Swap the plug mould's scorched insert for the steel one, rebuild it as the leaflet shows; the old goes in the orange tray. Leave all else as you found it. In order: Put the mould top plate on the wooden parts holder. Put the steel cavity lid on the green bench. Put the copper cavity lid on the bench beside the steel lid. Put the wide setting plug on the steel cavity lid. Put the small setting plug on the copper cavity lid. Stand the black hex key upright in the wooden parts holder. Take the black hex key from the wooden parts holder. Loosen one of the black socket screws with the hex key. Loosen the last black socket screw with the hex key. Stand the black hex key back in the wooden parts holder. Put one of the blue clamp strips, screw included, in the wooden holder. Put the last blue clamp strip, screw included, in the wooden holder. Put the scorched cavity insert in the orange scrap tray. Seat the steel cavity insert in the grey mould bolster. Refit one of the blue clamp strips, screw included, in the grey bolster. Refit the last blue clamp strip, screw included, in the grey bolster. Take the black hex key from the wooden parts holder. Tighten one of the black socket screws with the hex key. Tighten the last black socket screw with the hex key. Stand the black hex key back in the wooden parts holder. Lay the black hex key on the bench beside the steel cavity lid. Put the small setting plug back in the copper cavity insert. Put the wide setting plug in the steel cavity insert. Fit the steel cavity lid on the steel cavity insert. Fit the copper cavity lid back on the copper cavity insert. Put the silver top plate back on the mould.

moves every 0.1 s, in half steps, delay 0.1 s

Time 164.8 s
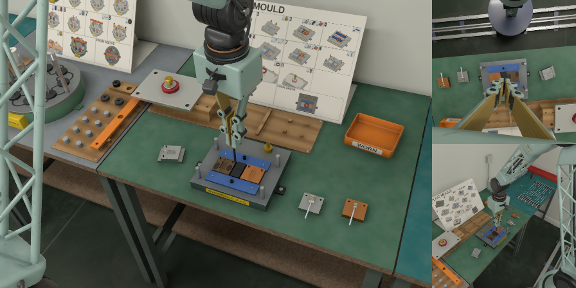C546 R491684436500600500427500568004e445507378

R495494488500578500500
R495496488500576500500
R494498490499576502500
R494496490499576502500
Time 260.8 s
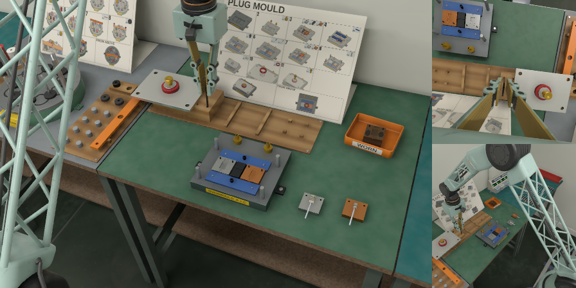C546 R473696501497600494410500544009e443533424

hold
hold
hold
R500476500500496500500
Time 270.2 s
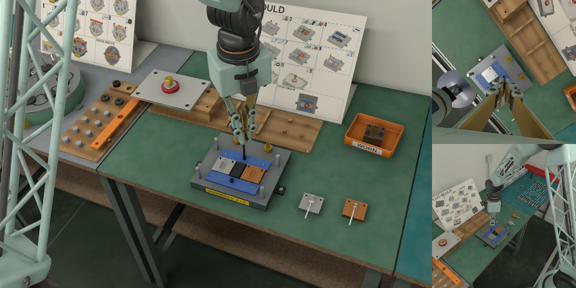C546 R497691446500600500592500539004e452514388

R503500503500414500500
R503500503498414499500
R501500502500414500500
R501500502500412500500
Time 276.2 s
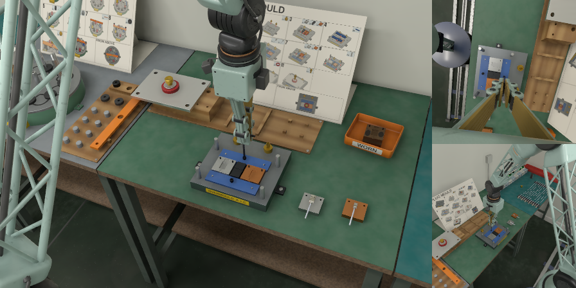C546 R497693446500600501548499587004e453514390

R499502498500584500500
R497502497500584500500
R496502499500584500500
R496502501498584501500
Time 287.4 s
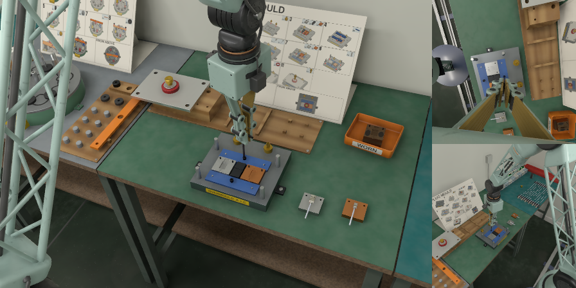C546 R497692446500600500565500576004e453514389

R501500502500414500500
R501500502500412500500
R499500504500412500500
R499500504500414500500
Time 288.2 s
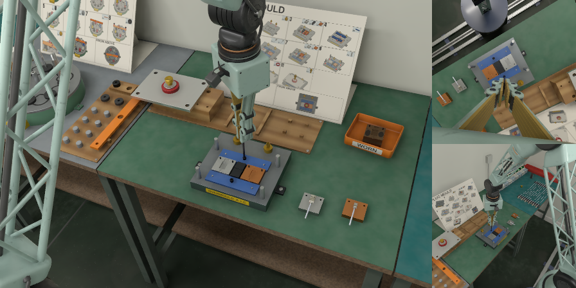C546 R497692448500600500448500586004e453514390

R498498501502414501500
R498500501500414500500
R498500501500414500500
R496500501500412500500
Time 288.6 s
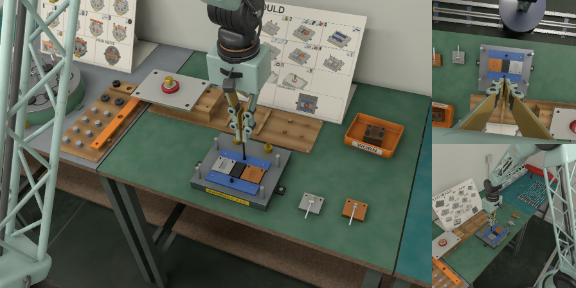C546 R497692448500600500408500540004e453514390

R496500501500412500500
R496500499500414500500
R496500499500414500500
R497500497500414500500
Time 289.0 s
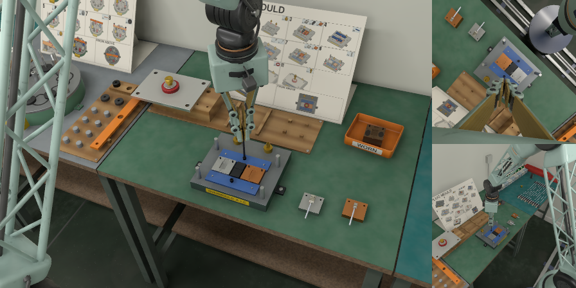C546 R496692448500600500402500478004e452514390

R496500499500414500500
R499500498500414500500
R499500498500414500500
R499500496500414500500
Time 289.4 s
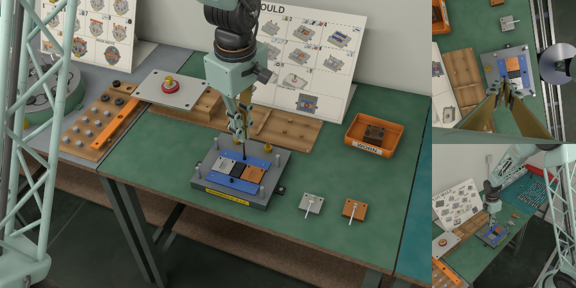C546 R495692448500600500433500426004e452514390

R499502498500414500500
R499502496500416500500
R499504498500424500500
R499508498500454500500
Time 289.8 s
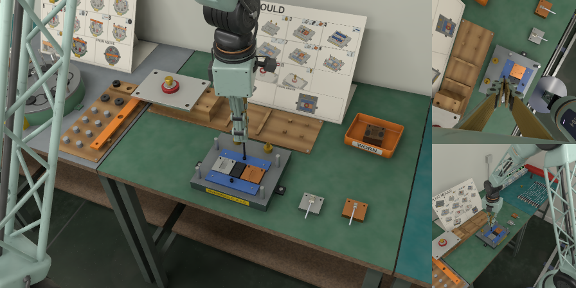C546 R495692447500600500489500401004e452514390

R500512500500482500500
hold
hold
R500502500500506500500
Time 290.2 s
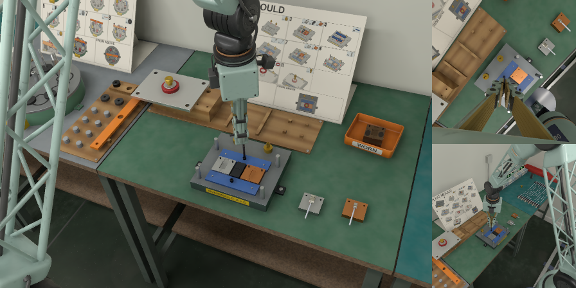C546 R495694447500600500510500400004e452514390

R499502502500534500500
R501502502500566500500
R501502504500582500500
R501502502500586500500
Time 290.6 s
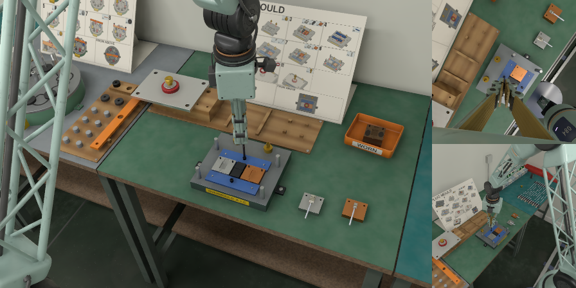C546 R495694447500600500487500401004e452514391

R501502502500586500500
R503502503500586500500
R503502503500586500500
R503502503500586500500
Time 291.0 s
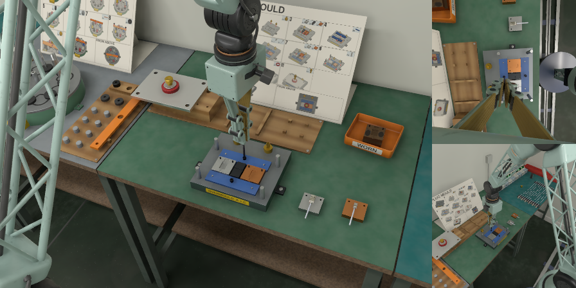C546 R495694448500600500433500426004e453515391

R504502501500586500500
R504502501500586500500
R504502499500586500500
R502502499501586498500
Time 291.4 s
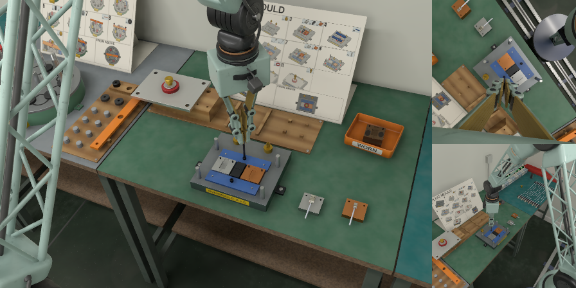C546 R496694448499600500402499478004e453515391

R502502499501586498500
R502502499498586499500
R504502499498584501500
R503502497500584500500
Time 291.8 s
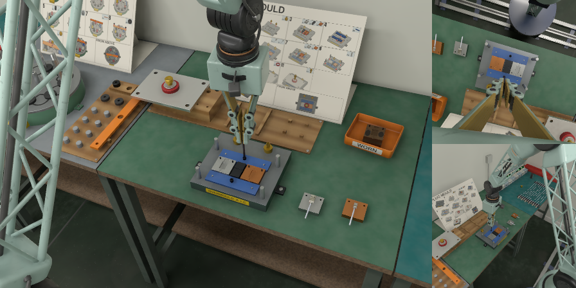C546 R497694448500600500407500538004e453515391

R501502496501586498500
R501502496500586500500
R502502499498584501500
R503502497498584501500
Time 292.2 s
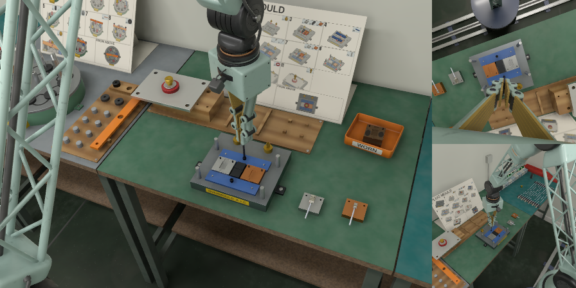C546 R497694447501600501446500584004e453515390

R501502496498584499500
R499502496501584498500
R499502496500584500500
R499502498499584502500
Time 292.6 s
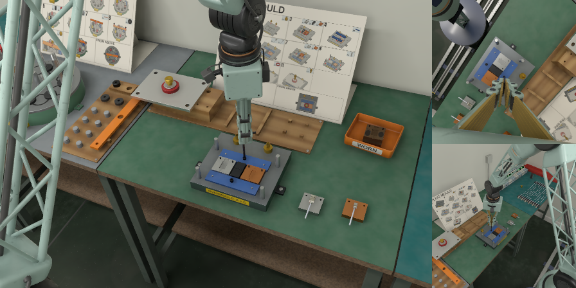C546 R498694447500600500503500600004e454515390

R499502498499584502500
R499502498498584499500
R497502497500586500500
R499502498499584502500
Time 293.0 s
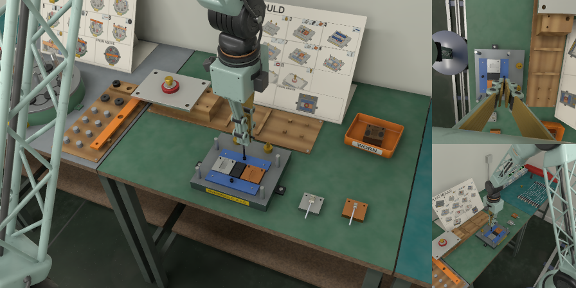C546 R497694446501600500560499580004e453515390

R499502498499584502500
R496502499499584502500
R496502499498584499500
R496502501500584500500
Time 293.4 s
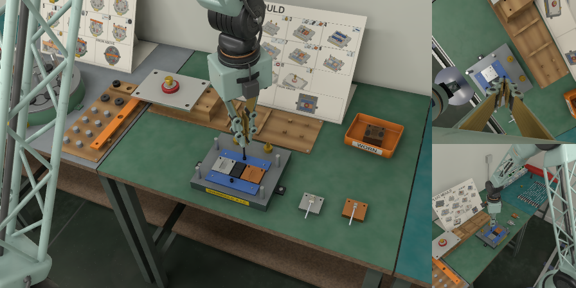C546 R497694446500600500595500531004e453515390

R498502501499584502500
R498502501499584502500
R498502501500574500500
R498502501500544500500
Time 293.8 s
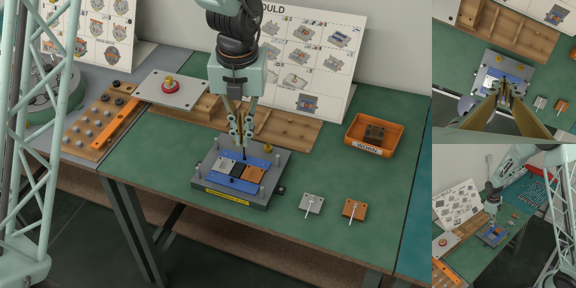C546 R496694446500600500596500471004e453514390

hold
hold
R500494500500492500500
R500488500500482500500
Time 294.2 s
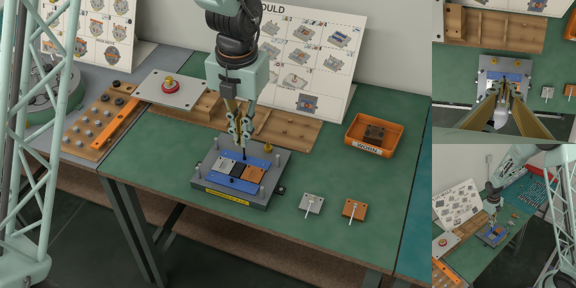C546 R496694446500600500588500453004e453514390

R502488501500456500500
R504496501500432500500
R504500499500418500500
R502500499500416500500
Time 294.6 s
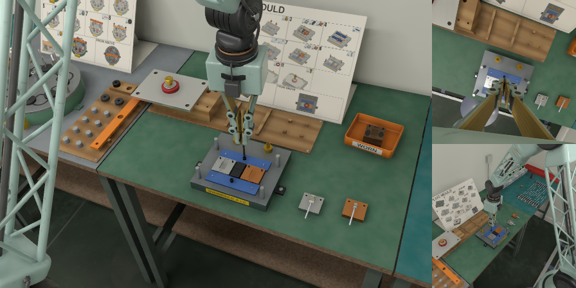C546 R496692446500600500598500480004e452514389

R504498501500416500500
R504500501500416500500
R504500501500416500500
R504500501500414500500
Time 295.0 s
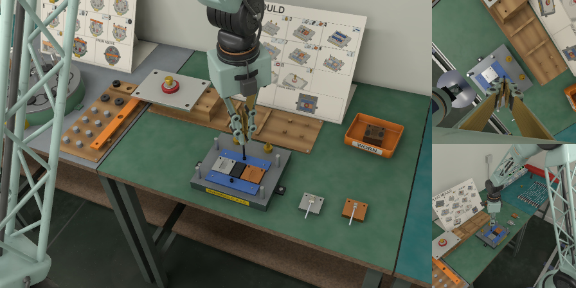C546 R497692446500600500592500539004e453514389

R503500503500414500500
R501500502500414500500
R501500502500414500500
R501500502501414498500
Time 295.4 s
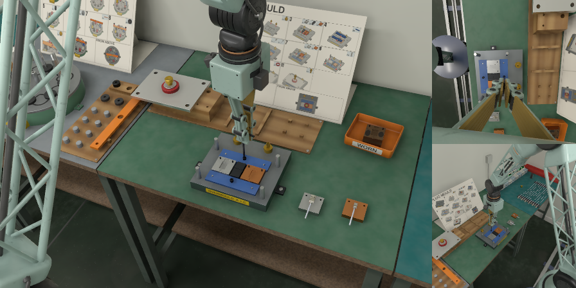C546 R497692446499600500552500585004e453514389

R501500504500414500500
R499500504500414500500
R499500504500414500500
R499500504500414500500
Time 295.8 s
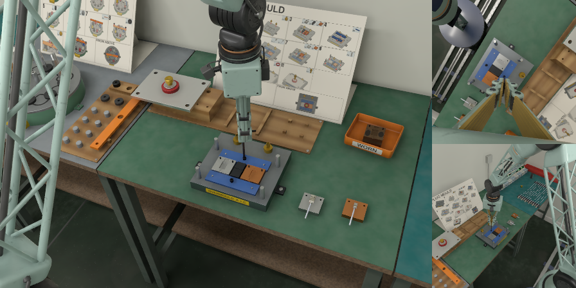C546 R498692447500600500493500600004e453514390

R499500504500412500500
R499500504500414500500
R497500503500414500500
R497500503500414500500
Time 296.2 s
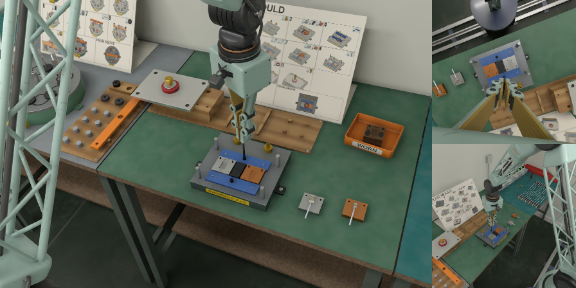C546 R497692448500600500436500577004e453515390

R498500501500412500500
R498498501502414501500
R496498501502414501500
R496500499500414500500
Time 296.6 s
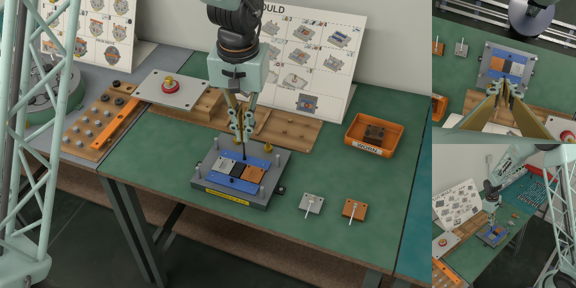C546 R497692448500600500403500525004e453514390

R496502499500414500500
R496500499500414500500
R496498499500412500500
R497500497500412500500
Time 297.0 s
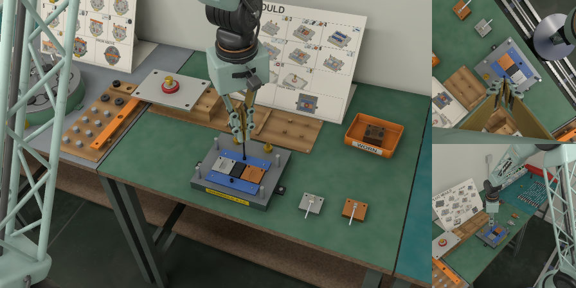C546 R496692448500600500407500464004e452514390

R497502497500414500500
R499500498500414500500
R499500498500414500500
R499500496500414500500
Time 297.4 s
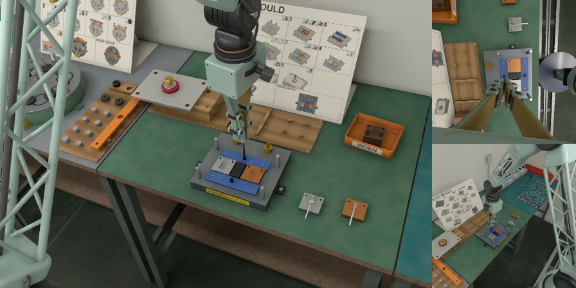C546 R495692448500600500446500416004e452514390

R499502496500416500500
R499502496500424500500
R501508498500454500500
R500512500500484500500
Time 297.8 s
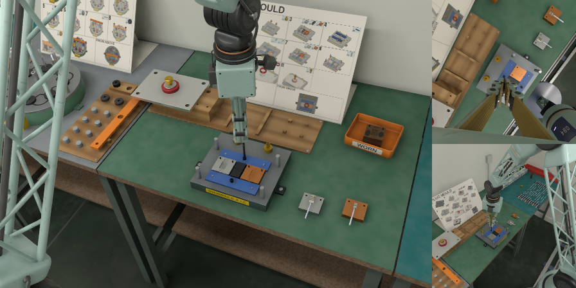C546 R495692447500600500502500400004e452514390

R499510502500498500500
R500504500
hold
hold
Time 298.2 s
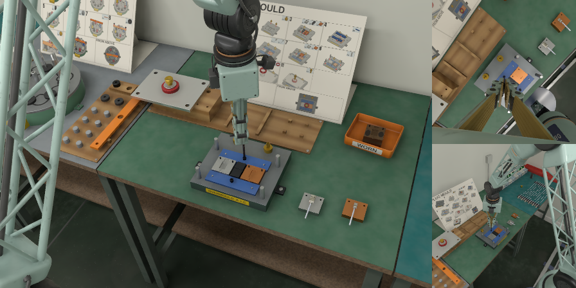C546 R495694447500600500510500400004e452514391

R499502502500534500500
R501502504500568500500
R501502504500584500500
R501502502500584500500
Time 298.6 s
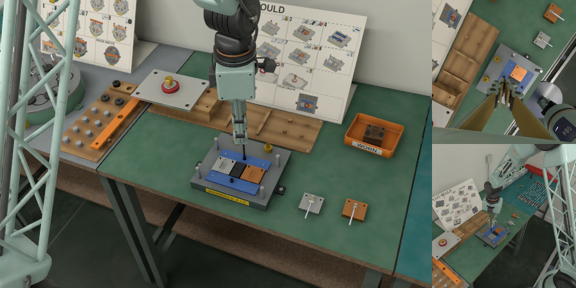C546 R495694447500600500487500401004e452515391

R501502502500586500500
R501502502500586500500
R503502503500586500500
R504502501500586500500
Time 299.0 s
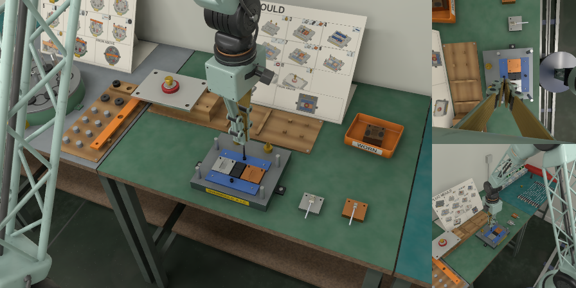C546 R495694448500600500433500426004e453515391

R504502501500586500500
R504502501500586500500
R504502501500586500500
R504502499500586500500
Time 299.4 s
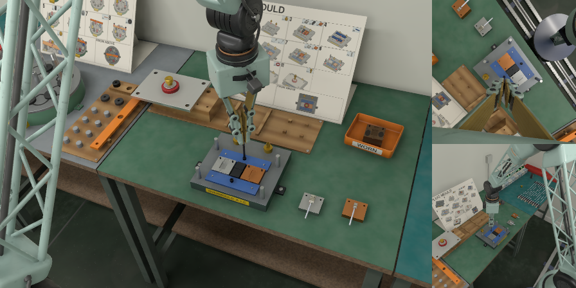C546 R496694448500600500403500478004e453515391

R502502499500586500500
R502502499500586500500
R502502499498586499500
R503502497500584500500
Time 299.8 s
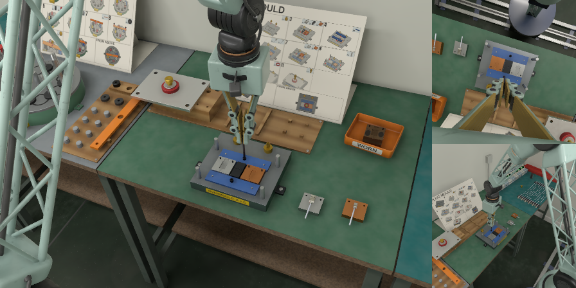C546 R497694448500600500407500538004e454515391

R503502497500584500500
R501502496500586500500
R501502496498586499500
R501500496498584499500
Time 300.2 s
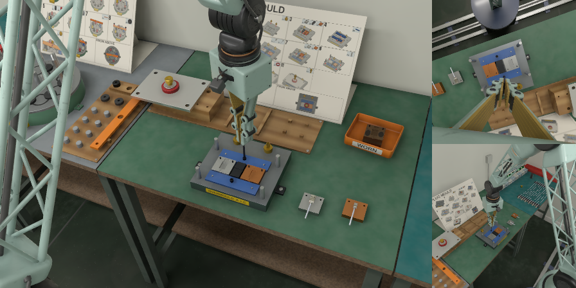C546 R497694448500600501446499584004e454515391

R501500496500584500500
R501502496499584502500
R499502496499584502500
R499500498498584499500
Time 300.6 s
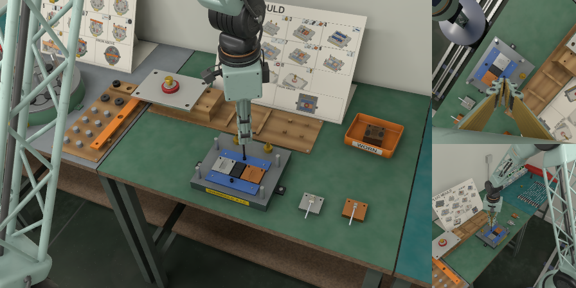C546 R498694447500600500504500600004e454515390

R497500497498584499500
R497500497500584500500
R499502498501584502500
R497502497501586502500
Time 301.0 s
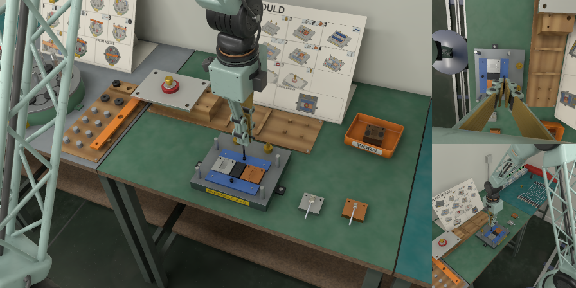C546 R497694446501600500560500580004e453515390

R498502499499582502500
R498502499500564500500
R500500500500502500500
hold
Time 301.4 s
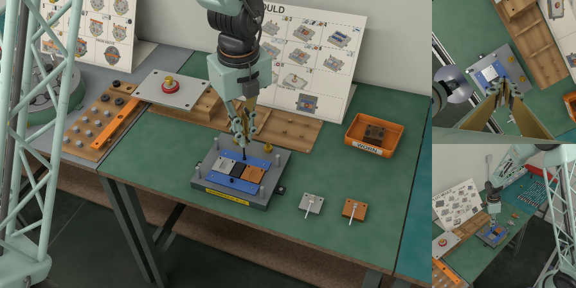C546 R497694446500600499592500538004e453515390

R500500500500486500500
hold
hold
R500500500500498500500
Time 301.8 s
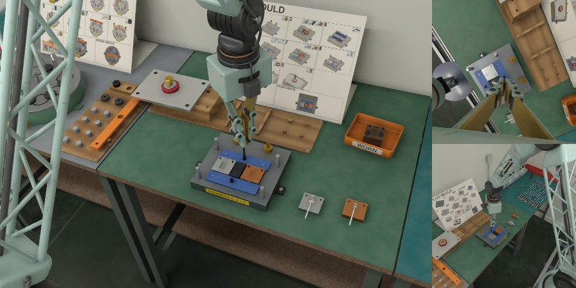C546 R497694446500600500588500547004e453515390

R500500500500490500500
R500498500500482500500
R500492500499486502500
R500486500
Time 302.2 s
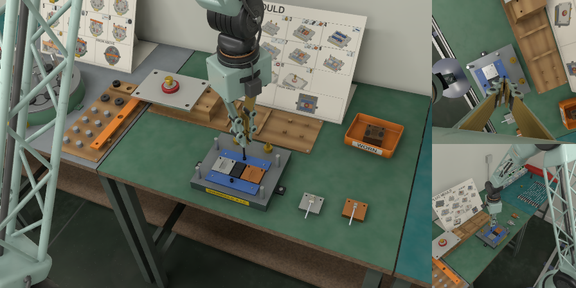C546 R497694446500600500584500554004e453515390

R500484500
hold
hold
hold
